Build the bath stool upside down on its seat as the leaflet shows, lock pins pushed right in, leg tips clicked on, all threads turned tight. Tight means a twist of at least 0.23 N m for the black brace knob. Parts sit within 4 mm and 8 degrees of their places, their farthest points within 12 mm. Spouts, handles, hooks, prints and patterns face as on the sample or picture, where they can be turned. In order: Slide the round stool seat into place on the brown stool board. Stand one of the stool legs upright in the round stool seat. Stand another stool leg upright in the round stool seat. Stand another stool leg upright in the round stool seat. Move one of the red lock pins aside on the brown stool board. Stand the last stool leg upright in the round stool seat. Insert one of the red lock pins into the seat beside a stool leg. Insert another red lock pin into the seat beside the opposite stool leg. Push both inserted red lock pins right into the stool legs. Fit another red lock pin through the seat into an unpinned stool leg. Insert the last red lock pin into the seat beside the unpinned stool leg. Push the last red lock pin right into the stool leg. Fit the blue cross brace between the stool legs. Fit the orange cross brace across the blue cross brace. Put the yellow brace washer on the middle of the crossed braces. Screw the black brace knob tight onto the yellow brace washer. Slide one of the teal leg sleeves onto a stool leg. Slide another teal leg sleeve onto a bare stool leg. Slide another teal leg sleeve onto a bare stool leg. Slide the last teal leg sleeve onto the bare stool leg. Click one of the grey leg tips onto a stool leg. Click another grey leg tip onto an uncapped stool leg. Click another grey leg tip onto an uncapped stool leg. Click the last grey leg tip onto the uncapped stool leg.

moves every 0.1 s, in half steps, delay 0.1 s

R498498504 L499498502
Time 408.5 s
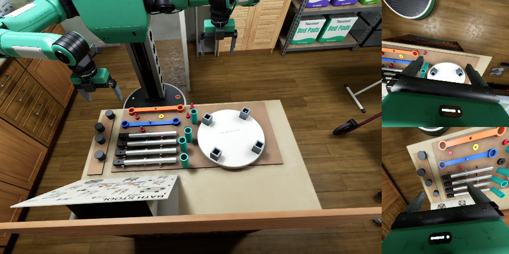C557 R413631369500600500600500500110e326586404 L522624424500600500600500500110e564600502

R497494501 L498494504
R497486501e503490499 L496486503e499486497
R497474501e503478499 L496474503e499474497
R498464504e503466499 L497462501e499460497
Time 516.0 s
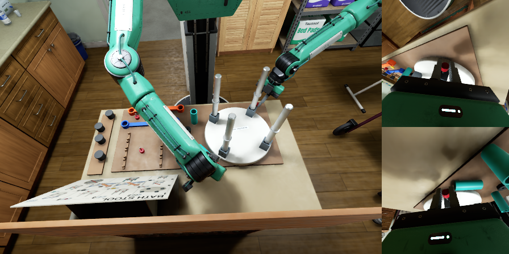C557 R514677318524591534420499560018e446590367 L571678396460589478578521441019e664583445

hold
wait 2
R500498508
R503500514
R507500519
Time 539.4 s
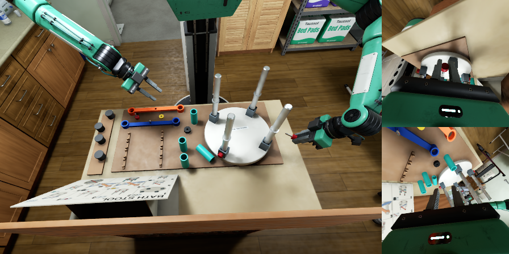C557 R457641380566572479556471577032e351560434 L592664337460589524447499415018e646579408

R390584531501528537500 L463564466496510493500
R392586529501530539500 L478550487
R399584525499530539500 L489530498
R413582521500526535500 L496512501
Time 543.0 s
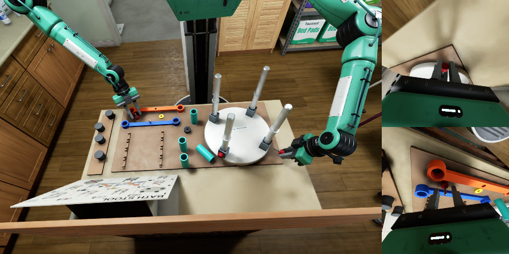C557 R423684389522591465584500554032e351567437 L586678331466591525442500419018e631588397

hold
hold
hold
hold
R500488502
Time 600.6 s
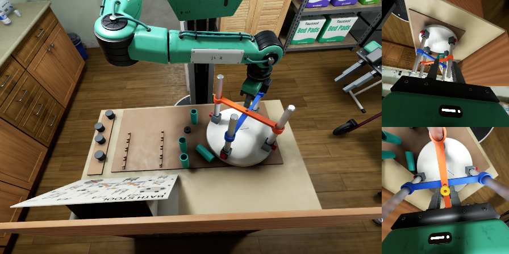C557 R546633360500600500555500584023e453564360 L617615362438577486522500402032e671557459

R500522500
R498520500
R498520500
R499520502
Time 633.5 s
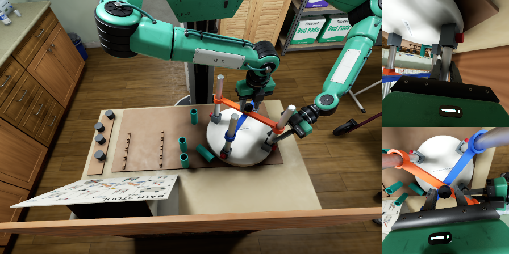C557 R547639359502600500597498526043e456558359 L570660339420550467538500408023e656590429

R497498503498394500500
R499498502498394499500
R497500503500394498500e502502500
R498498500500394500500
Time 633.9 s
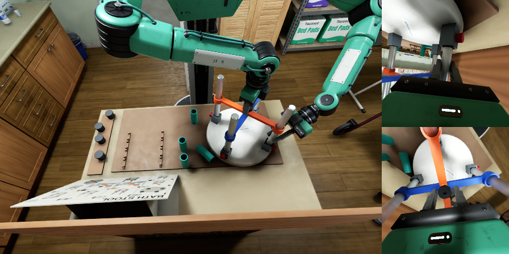C557 R547639359501600501551498586043e456558360 L570660339420550467538500408023e655590429

R499498502498394500500e506496501
R499496502498394499500
R497498503500394498500
R497498503500394500500e504502501
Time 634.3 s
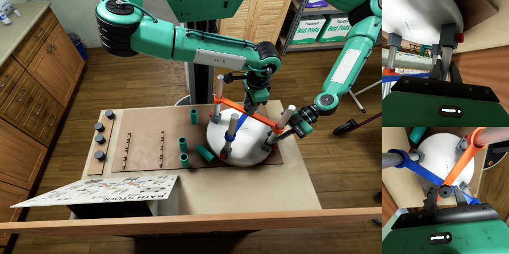C557 R547639359500600502476498597043e456557359 L570660339420550467538500408023e656590429

R497498503498394499500
R499498502498394499500e506496501
R499500502500394500500
R498498500500394500500e506496501
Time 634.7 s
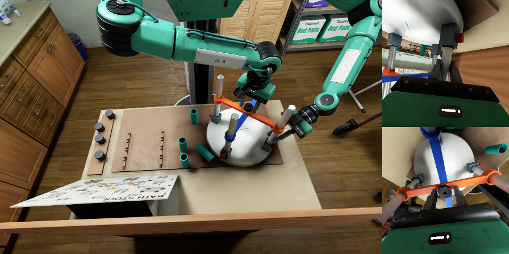C557 R547639359499600501415498553043e457557360 L570660339420550467538500408023e655590429

R498498500500394498500
R498498500498394499500
R497498503498394499500e506500501
R499498502500394498500
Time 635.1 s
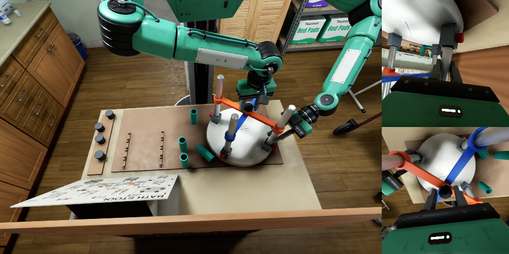C557 R547639359498600500402498479043e458557360 L570660339420550467538500408023e656590429

R498498500500394498500e500494500
R496500501500404498500
R499498502498420500500
R499498502498444500500
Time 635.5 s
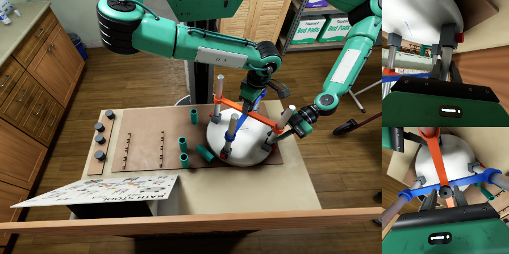C557 R547639359499600499441499419043e458556360 L570660339420550467538500408023e656590429

R499498502500474500500
hold
hold
R499498502500500498497
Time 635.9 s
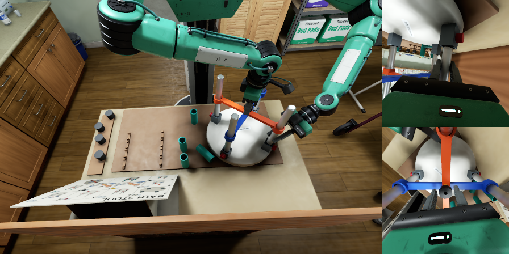C557 R547639359498600499456498410043e458556360 L570660339420550467538500408023e656590429

hold
R497498503500500500497
hold
R498498500500500500497
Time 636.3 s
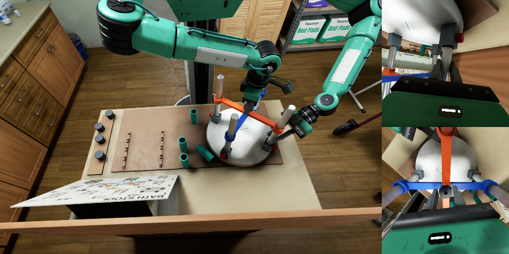C557 R547639359499600499456499410037e457556360 L570660339420550467538500408023e656590429

R498498500
R499498502500500500497
hold
R499498502500500500497
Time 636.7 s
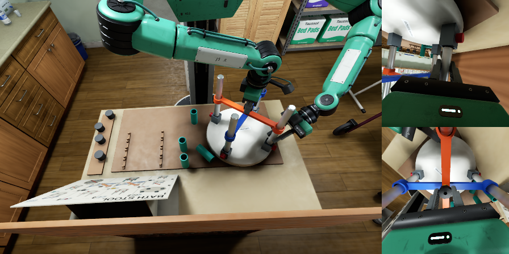C557 R547639359499600499456499410031e458556360 L570660339420550467538500408023e656590429

hold
R497498503500504500500
R497498503500526500496
R497498503500552500508e506500501
R499498502500580500500
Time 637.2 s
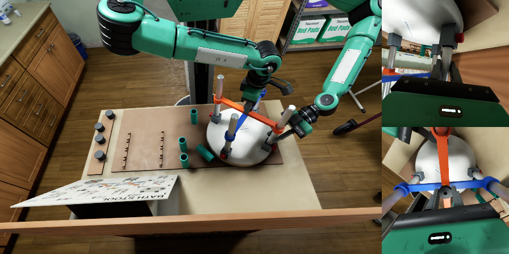C557 R547639359499600499445499416031e457556360 L570660339420550467538500408023e656590429

R499498502500596500500
R497498503500604500500e500504500
R499498502502606501500
R499498502502608501500e506504501
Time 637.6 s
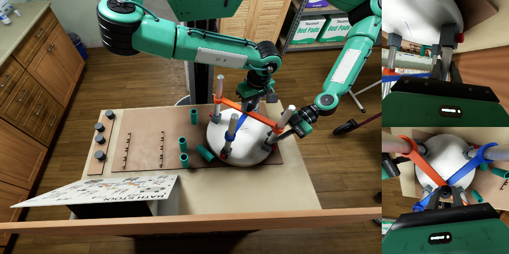C557 R546639359498600499404498471031e457556360 L570660339420550467538500408023e655590429

R499498504502608500500
R499498504500608500500e500500500
R499498504502606501500
R499498504502606501500
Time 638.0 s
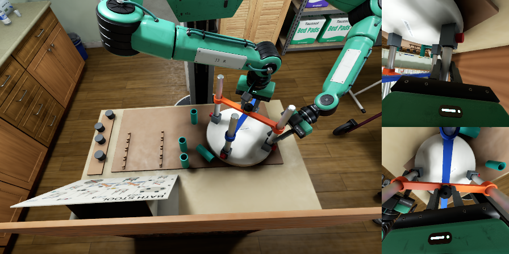C557 R547639359499600501412499547031e457557360 L570660339420550467538500408023e656590429

R499498502502608501500e500506500
R499498502502610501500
R499498502502606501508
R497500503500594502508e498504500
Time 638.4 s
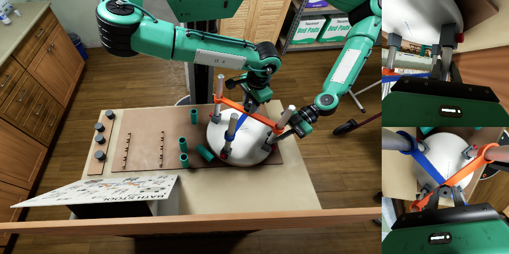C557 R547639359500600502468498595034e457557360 L570660339420550467538500408023e656590429

R499500502500574502508
R497498503502544501500
hold
R499498502502502500497
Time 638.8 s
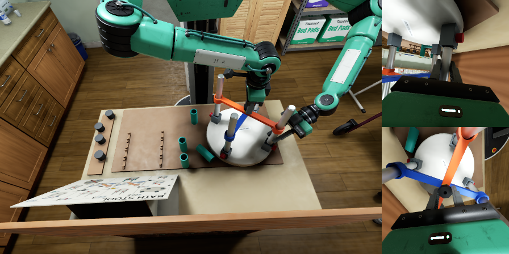C557 R547639359500600501511499599032e456558360 L570660339420550467538500408023e655590429

R499498502500500500496
R499498502500500500508
hold
hold
R499498502500524500500
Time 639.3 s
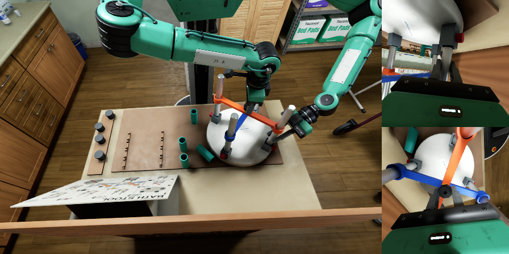C557 R547639359500600501511499599032e456558360 L570660339420550467538500408023e655590429

R499498502502552500500e500500500
R497498503502578500500
R497498503502594500508
R499498502502604500508e500504500
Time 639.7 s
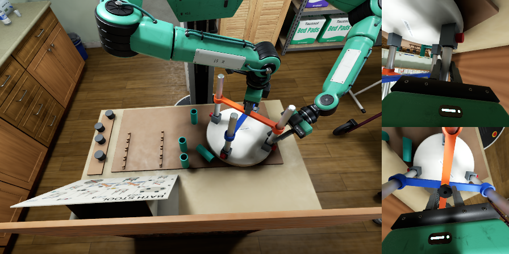C557 R547639359501600501542499591034e456557359 L570660339420550467538500408023e656590429

R499500502504606501500
R499498502504604499500
R499498504502602500508e500502500
R499498504502604500508
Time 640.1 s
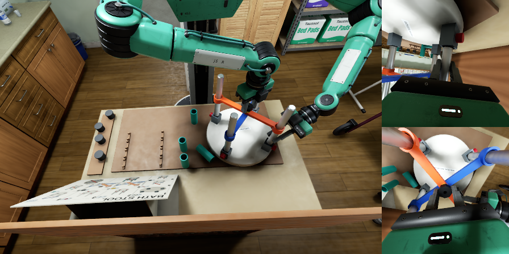C557 R547639359501600500592499538034e456558359 L570660339420550467538500408023e655590429

R500498502502604500500
R500498500501604498500e498506500
R498498500500604500497
R499498502500604500500
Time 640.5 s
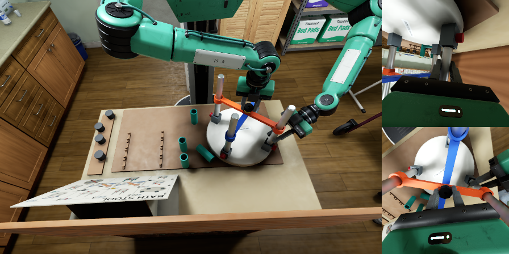C557 R547639359501600499594499465033e456558360 L570660339420550467538500408023e656590429

R499500502500602500500e500504500
R499500502500588498500
R498498500500568498508
R498498500500538498508
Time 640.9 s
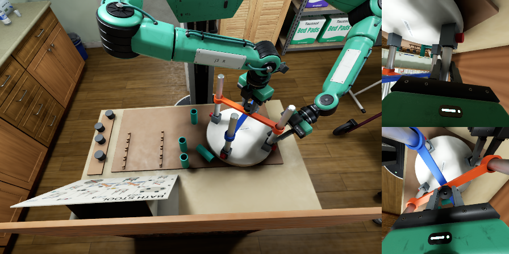C557 R547639359500600499549499413032e456559360 L570660339420550467538500408023e656590429

R496498501500516500508
hold
hold
hold
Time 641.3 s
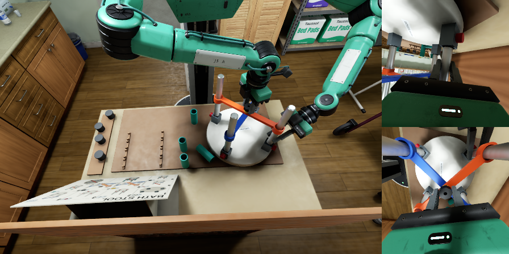C557 R547639359500600499534499406032e456559360 L570660339420550467538500408023e656590429

hold
R498498500498502500513 L499498502500500500527
hold
hold
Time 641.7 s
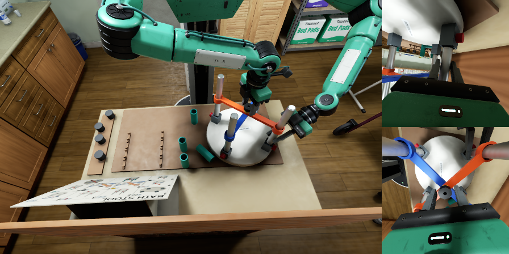C557 R547639359500600498534498406045e456559360 L570661339420550467538500408038e656590429

hold
R497488503 L503494503
R497470503 L514486507
R484454500500494498500 L533476517
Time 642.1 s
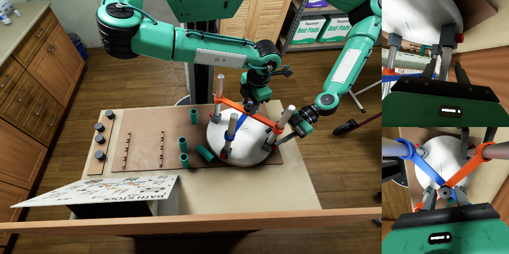C557 R547638359500600498533498406045e456559360 L571660339420550467538500408050e656590429

R461446493500482498500 L554464526501502498500
R426452485500466500500e427466497 L573452536502504493500e532448539
R391468477500450500500e398472502 L587442543503508487500e536434545
R372490472500440500500e381486509 L594434547505510480500e538424553
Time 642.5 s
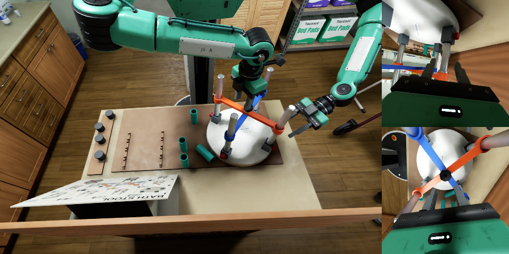C557 R536628356500600498549498413045e447553359 L584652345421553469537500407050e661583436

R368512473500434500500e381500519 L592424547507512478500e531430552
R374534475500434502500 L587410543507512478500e525436552
R386560479499434502500 L580400540507512480500e520440549
R394582479498434500500 L571396536507512480500
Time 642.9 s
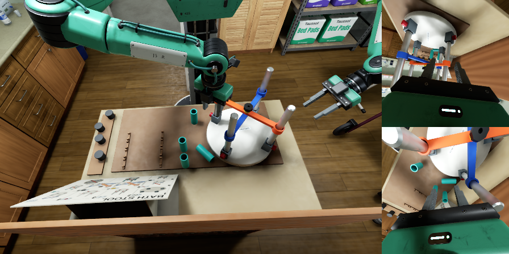C557 R509632350501600499583499445045e422551362 L603635354428566477529499404050e669568448

R396592478498432500500 L563400532505510480500
R403596481500436500500e441538527 L549418525506508484500
R413596482500444500500e456536523 L531446517503506489500
R439582486498460500500e477530514 L516470508502504493500
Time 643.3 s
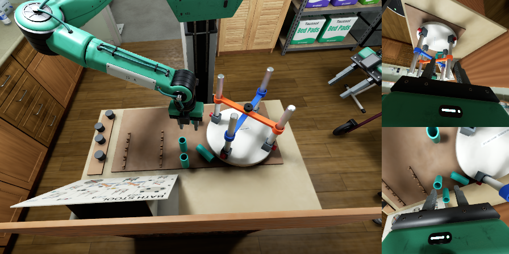C557 R488652346501600499599499489045e406560368 L616617361436575485523500403050e671559458

R468562494498478500500 L507488504
R492534500 L500492502500502500500
R498514500 L499496502
R499502502
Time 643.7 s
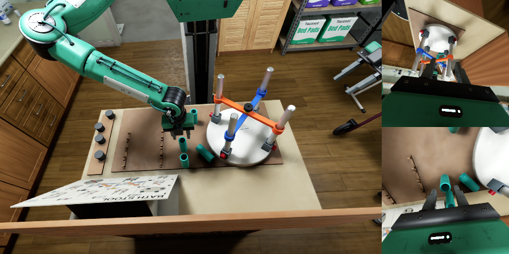C557 R483664344501600499600499504045e402565371 L617615361437577486522500402050e671558459

hold
hold
hold
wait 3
R499508502500500502500
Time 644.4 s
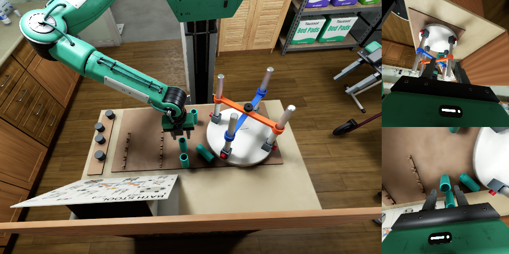C557 R482664344501600499600499503045e402566371 L617615361437576486522500402050e671558459

R498520500
R498534500500500502500
R498540499500498502500
R498536500
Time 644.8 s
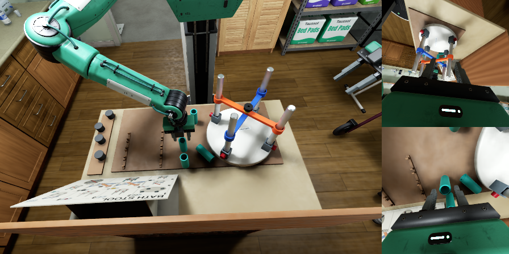C557 R483668344500600499600500503045e404568370 L617615361437576486522500402050e671558459

R498528500
hold
R497504503
hold
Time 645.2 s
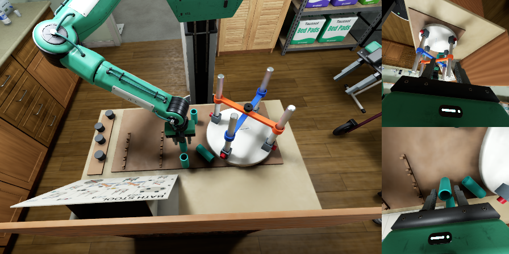C557 R483674344499600500600501505045e406572370 L617615361437576486522500402050e671558459

R499500502500500502500
R498498500
hold
hold
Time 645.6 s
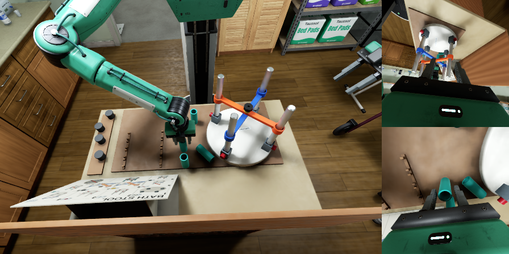C557 R482674344498600500600502505045e406572370 L617615361437576486522500402050e671558459

hold
R499498502500500498482
hold
hold
hold
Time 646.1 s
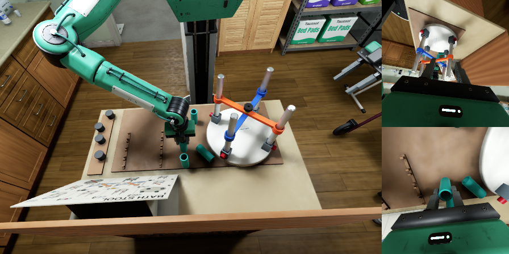C557 R482674344499600500600501505031e406572370 L617615361437576486522500402050e671558459

R499490502
R499472502500500500496e501478496
R511444510
R534416521500496500500
R560400533500492500500
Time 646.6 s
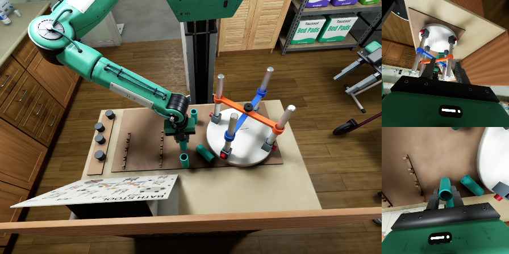C557 R483668344499600500600501504031e405568369 L617614361437576486522500402050e671558459

R578396541500490500500e546454476
R589398542500486502500e563452472
R595398534500484500500e569450473
R596398524500480500500e574454476
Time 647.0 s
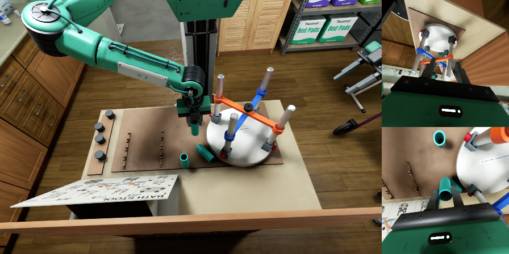C557 R499647352498600499599502512031e413558365 L617615361437576486522500402050e671557459

R600400513502474500500e584456480 Le499504494
R602402498502468500500e588456482
R603410485500462498500e594464487
R607406474500460498500e599464492
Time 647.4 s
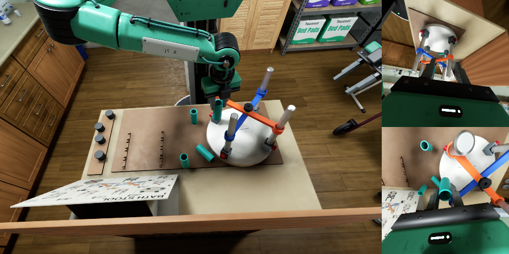C557 R520627354498600500595502530031e431548361 L617615361437577486522500402050e671558459

R606408472500458498500e602466498
R604410472500458498500e604468503
R604410470498458499500
R602410471498460499500
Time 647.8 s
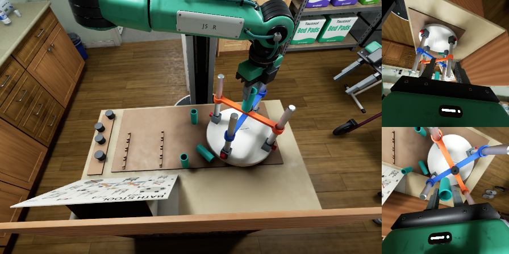C557 R543607348499600500582501557031e451540360 L617615361437577486522500402050e671558459

R600412471500460498500
R589426476500464498500
R571450480498472499500
R544480487498482499500e562496520
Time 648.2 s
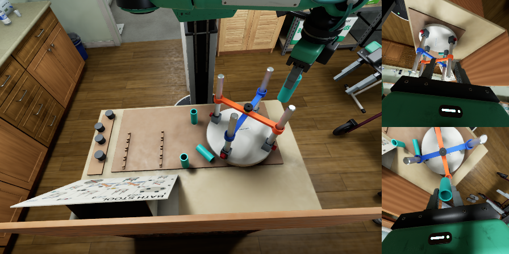C557 R565590342499600501563500578031e473535364 L617615361437577486522500402050e671558459

R519510493498490500500e534504512
R502520500
R496514501
hold
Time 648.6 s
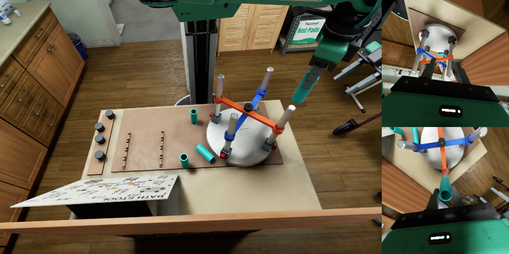C557 R571590340499600500555501583031e481535367 L617615361437577486522500402050e671558459

R499500502
L499498502
hold
hold
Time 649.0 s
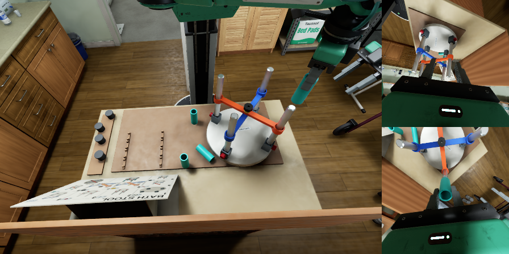C557 R572590340499600500556501583031e481536367 L617615361437576486522500402050e671558459

hold
hold
R497506503
R497516503502500500500
R496524501
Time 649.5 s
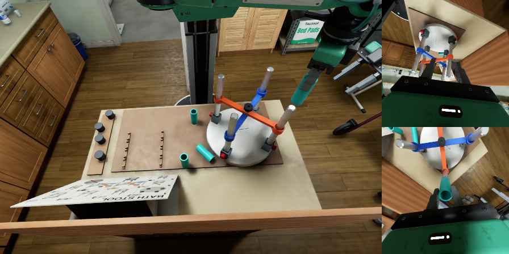C557 R572592340499600500556501583031e481536367 L617615361437576486522500402050e671558459

R498526499
R498528500
R497526503
R497522503
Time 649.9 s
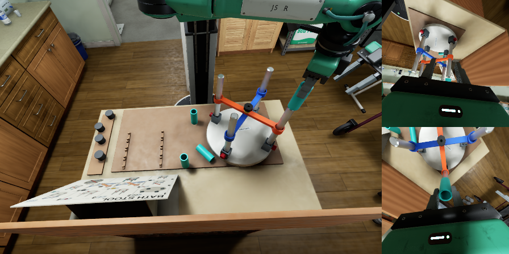C557 R572598340499600501556500583031e481540366 L617615361437576486522500402050e671558459

R497524503
R497538503
R497552503
R497562503e508532500
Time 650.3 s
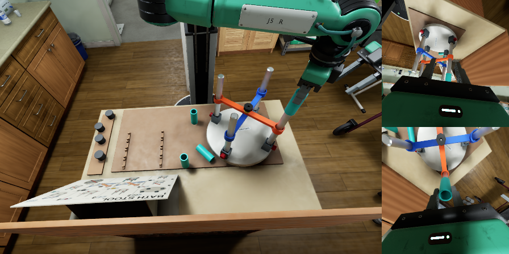C557 R571605340499600500556500583031e481544365 L617615361437576486522500402050e671558459

R499568502e509536502
R499568502e509540502
R497566505e511540503 Le499506494
R497554505e511534503
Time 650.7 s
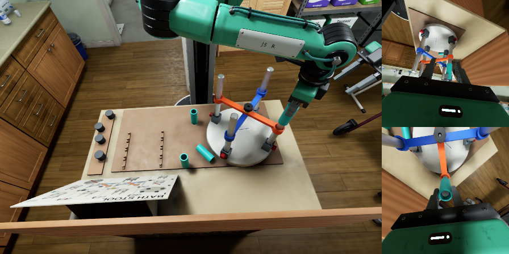C557 R571620340499600501555500583031e482551365 L617614361437576486522500402050e671557459

R497540503e509526504
R498518500
R497506503
hold
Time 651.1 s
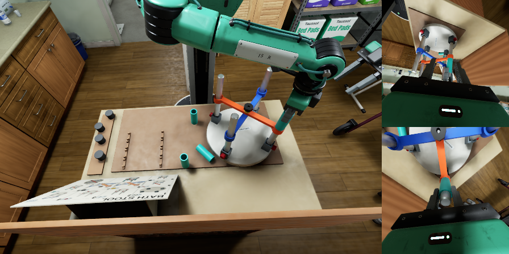C557 R572626340499600500555500583031e483555365 L617614361437576486522500402050e671558459

hold
R496506501502500500515
hold
hold
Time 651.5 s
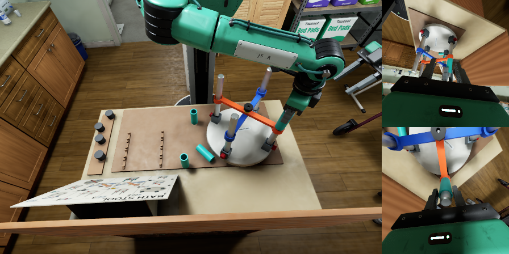C557 R571627340499600501555500583046e482555365 L617615361437576486522500402050e671558459

hold
R497492505
R497480503
R497462503
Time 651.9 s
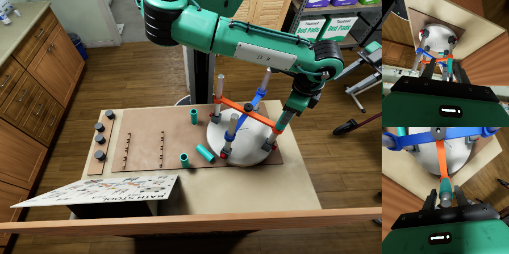C557 R571627340500600501555500583046e482556365 L617615361437576486522500402050e671558459

R497438503
R489424505
R462436513500498500500e467460490
R430458523500494500500 Le501498494
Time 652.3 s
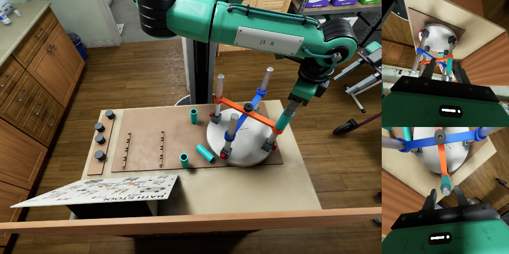C557 R570614341500600501555500583046e480550365 L617615361437576486522500402050e671558459

R397480532500492500500
R375490537500490500500
R364498544500488500500
R363498546500488500500e367490496
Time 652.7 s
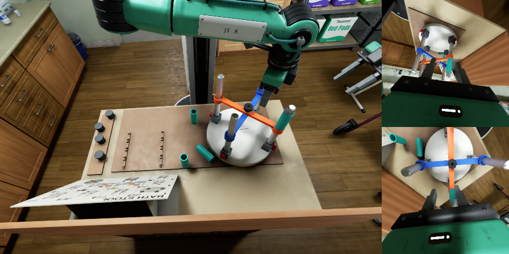C557 R548610347500600500550500587046e459544360 L617615361437576486522500402050e671558459

R363500546500488502500e369488505
R365500545500488502500e376490514
R365508547500488502500
R368520551502488500500
